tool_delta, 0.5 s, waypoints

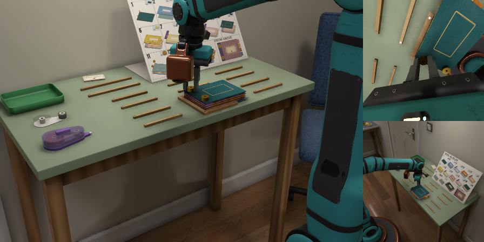R 26 491 1168, 0 100 0, 96 0 -29, 21. Camera 1340, 0 46 89, 100 0 0

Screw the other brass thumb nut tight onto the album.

R501499500500500637492
